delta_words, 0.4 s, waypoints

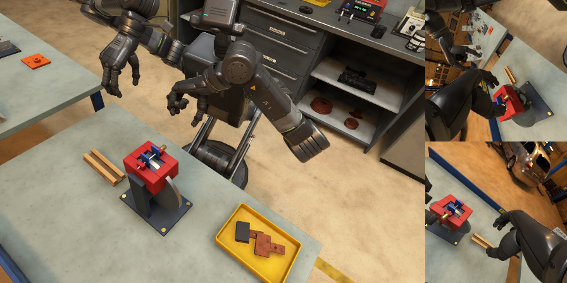R -199 437 572, 1 100 -1, -56 0 -83, 52, tips 15 13 125, 23 80 125, 6 80 126, -10 41 65, -21 39 59. L -28 462 497, -20 94 -27, 80 0 -60, 53, tips 15 -13 124, 24 -80 125, 6 -81 125, -10 -40 66, -21 -39 60. Base. Camera 828, 8 74 66, 99 -10 0

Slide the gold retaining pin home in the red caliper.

done
